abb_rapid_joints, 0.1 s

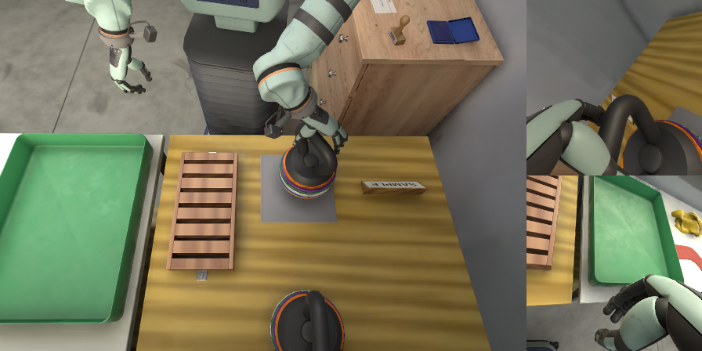R joints 111 67 -83 126 128 -106 151, 418 -136 183, -34 23 -91, 75 -53 -41, 17, tips 13 24 104, 20 54 105, 5 54 105. L joints 144 53 -144 102 136 -93 170, 516 297 184, 0 0 -100, 4 -100 0, 77, tips 12 5 104, 20 -85 105, 5 -85 105. Torso joints 179. Base. Camera 855 227 715, -42 -6 -91, -17 98 2
T_ROB_R: MoveAbsJ [110.5,67.1,-82.8,126.1,127.5,-105.6,150.6], vmax, fine, tool0;
T_ROB_R: g_MoveTo 17.3;
T_ROB_R: Set_thumb [12.6,24.4,104.1];
T_ROB_R: Set_index [19.6,54.3,105.3];
T_ROB_R: Set_middle [5.2,54.3,105.0];
T_ROB_L: MoveAbsJ [143.8,52.5,-143.7,102.3,135.8,-92.9,170.4], vmax, fine, tool0;
T_ROB_L: g_MoveTo 77.4;
T_ROB_L: Set_thumb [12.4,5.4,104.5];
T_ROB_L: Set_index [20.1,-84.6,105.4];
T_ROB_L: Set_middle [5.1,-84.7,105.3];
Set_torso [178.7];
Set_base [0.0,0.0,0.0];

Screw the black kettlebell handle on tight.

T_ROB_R: MoveAbsJ [110.6,67.1,-82.7,126.1,127.6,-105.6,150.7], vmax, fine, tool0;
T_ROB_R: g_MoveTo 17.2;
T_ROB_R: Set_thumb [12.7,24.3,104.2];
T_ROB_R: Set_index [19.5,54.2,105.3];
T_ROB_R: Set_middle [5.2,54.2,105.0];
T_ROB_L: MoveAbsJ [142.9,57.4,-140.1,107.3,126.3,-92.0,166.3], vmax, fine, tool0;
T_ROB_L: Set_thumb [12.6,5.4,104.5];
T_ROB_L: Set_index [20.1,-84.7,105.4];
